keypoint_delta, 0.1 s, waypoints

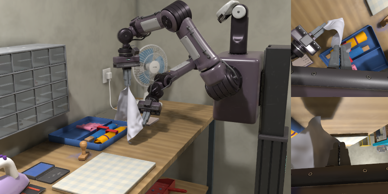R -15 495 1487, -30 56 -77, 94 3 -34, 2. L -82 300 1473, 4 100 -6, -89 1 -45, 2. Base. Camera 1405, 0 24 97, 100 1 0

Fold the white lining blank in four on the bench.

R518485517501515512492516514 L504500490495499495503499499 B501500500
